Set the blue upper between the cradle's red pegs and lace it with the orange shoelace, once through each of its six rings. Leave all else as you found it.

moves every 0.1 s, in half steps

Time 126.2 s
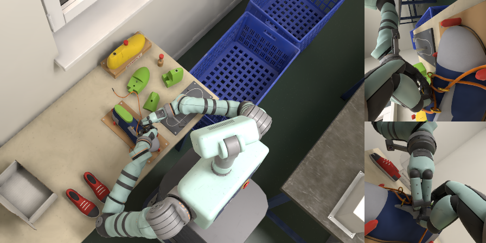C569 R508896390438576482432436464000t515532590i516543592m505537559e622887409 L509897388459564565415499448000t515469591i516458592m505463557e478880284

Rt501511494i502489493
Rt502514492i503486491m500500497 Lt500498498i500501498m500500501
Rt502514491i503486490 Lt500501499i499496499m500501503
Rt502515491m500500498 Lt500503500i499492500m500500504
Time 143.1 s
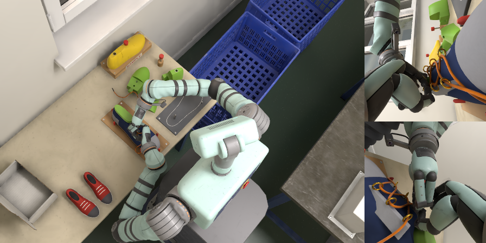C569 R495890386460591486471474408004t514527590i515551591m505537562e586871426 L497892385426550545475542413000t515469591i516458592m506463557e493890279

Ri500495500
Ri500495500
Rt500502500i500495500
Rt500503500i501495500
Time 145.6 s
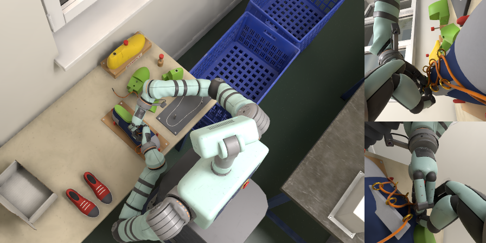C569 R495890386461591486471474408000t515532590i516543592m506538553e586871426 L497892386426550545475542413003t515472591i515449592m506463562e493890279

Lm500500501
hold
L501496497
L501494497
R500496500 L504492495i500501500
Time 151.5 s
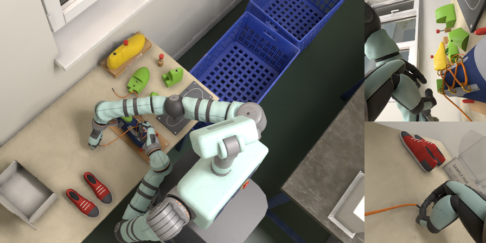C569 R458911372500600500449500414000t515532591i516543592m506538553e538849394 L502885382426550545475542413007t515474591i515446592m506463563e496891279

R504494500t500498500i500502500
Rt500498500i500503500
Rt500495500i499507500m500499502
Rt500493500i499510500m500499505
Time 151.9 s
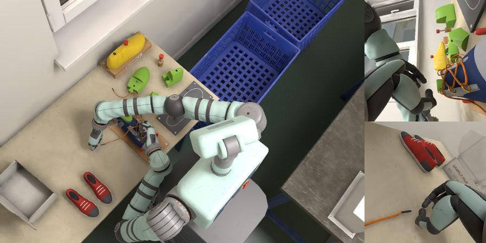C569 R458911372500600500449500414000t515529591i516546592m506538553e539849395 L502885382426550545475542413007t514475591i515446592m506463563e496891279

Rt500495500m500498506
Rm500499506
Rm500500505
hold
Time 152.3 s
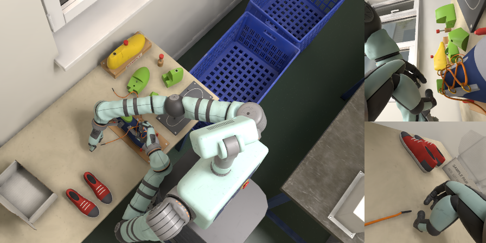C569 R458911372500600500449500414008t515525591i515554592m506536560e539849395 L502885382426550545475542413007t514475591i515446592m506463563e496891279

R502492499
R502478499e498484514
R504458500e500472534
R505436502e502466539
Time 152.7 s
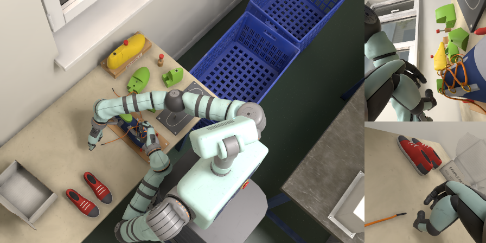C569 R458904372500600501449500414008t515525591i515554592m506536562e539846399 L502885382426550545475542413007t514475591i515446592m506463563e496891279

R504412500e502458539
R504398500
R505396502 L501496497
R514402506500502500500 L495488496496502497500
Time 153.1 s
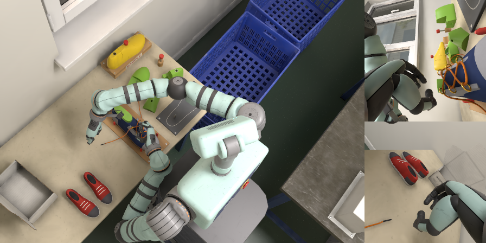C569 R459883372499600501449500414008t515525591i515554592m506536562e539835408 L501884382426550545475542413007t514475591i515446592m506463563e496891279

R534412518501504502500 L486476491490506494500
R556426534503504505500 L475464486486512490500e454476502
R580440549505506509500 L465452480479516486500e432460499
R593456562506508508500 L457450470471522483500e414442495
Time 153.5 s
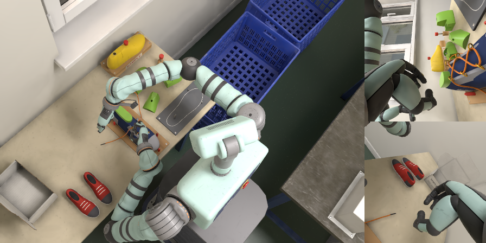C569 R470869379495600504446500416008t515525591i515554592m506536562e550827425 L496878379434560545470534411007t515475591i515446592m506463563e486886278

R597468569505508506500 L453456461467528479500e398414481
R593480575505508506500 L447464455460530476500e388384466
R590490582505508506500 L442466449458532475500
R589496584505506506500 L439468448457534473500
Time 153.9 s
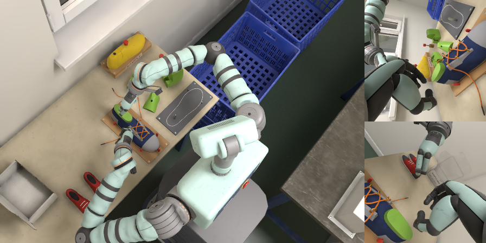C569 R490864396489599509440500420008t515525591i515554592m506536562e573824441 L485871369456582537454515413007t515475591i515446592m506463563e463861271

R588498587505506506500 L440468450456532471500e447368458
R586500588505508506500 L446470456462528475500e470404477
R584500583505506506500 L458476468471522479500
R571500571505504506500 L474484480481514485500
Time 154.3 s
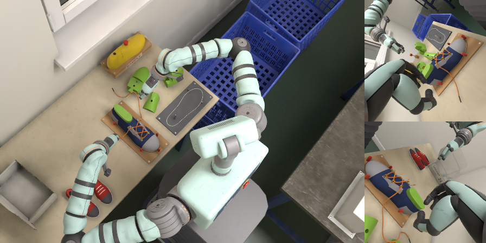C569 R510864417483597514436500423008t515525591i515554592m506536562e599823448 L473865358480596518436501423007t515475591i515446592m506463563e456839264

R552500552504504503500 L488492490
R529500530501504502500
R513498511 L498498496498500501500
hold
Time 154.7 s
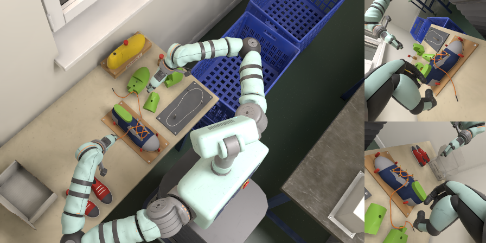C569 R516864423481597515434499425008t515525591i515554592m506536562e609822448 L472865357481597516435500424007t515475591i515446592m506463563e455837264

hold
hold
hold
hold
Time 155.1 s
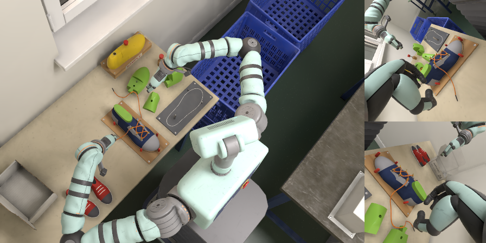C569 R516864423482597515434500425008t515525591i515554592m506536562e609822448 L472865357481597516435500424007t515475591i515446592m506463563e455837264

R499500498 L504498500
hold
hold
hold
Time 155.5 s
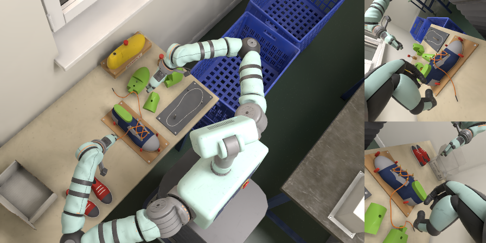C569 R515865423482597515434500425008t515525591i515554592m506536562e608823448 L472865358481597516435500424007t515475591i515446592m506463563e455837264

hold
hold
hold
hold
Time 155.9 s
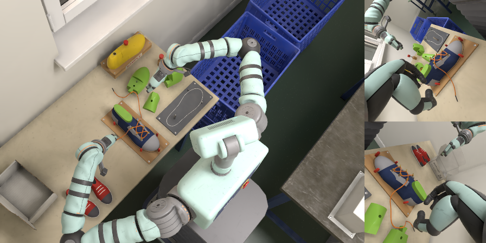C569 R515865423482597515434500425008t515525591i515554592m506536562e608823448 L472865358481597516435500424007t515475591i515446592m506463563e455837264

hold
hold
hold
hold
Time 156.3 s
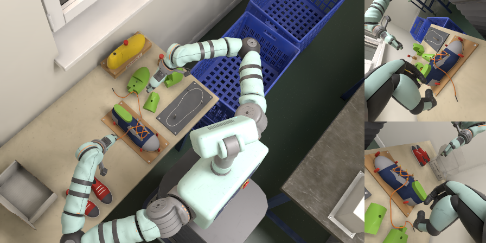C569 R515865423482597515434500425008t515525591i515554592m506536562e608823448 L472865358481597516435500424007t515475591i515446592m506463563e455837264

hold
hold
hold
hold
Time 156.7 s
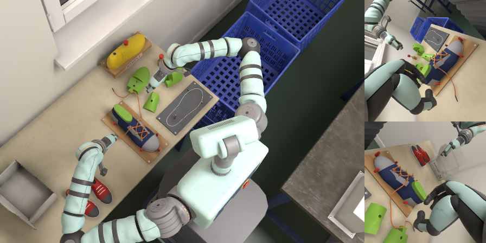C569 R515865423482597515434500425008t515525591i515554592m506536562e608823448 L472865358481597516435500424007t515475591i515446592m506463563e455837264

hold
hold
hold
hold
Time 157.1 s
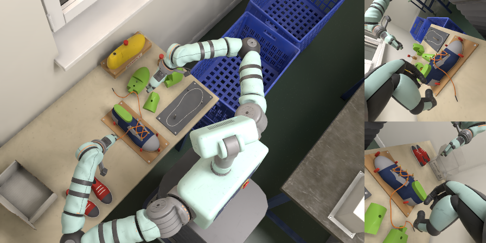C569 R515865423482597515434500425008t515525591i515554592m506536562e608823448 L472865358481597516435500424007t515475591i515446592m506463563e455837264

hold
hold
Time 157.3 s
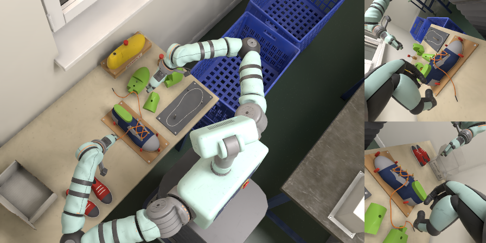C569 R515865423482597515434500425008t515525591i515554592m506536562e608823448 L472865358481597516435500424007t515475591i515446592m506463563e455837264

hold
hold
hold
hold
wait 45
done
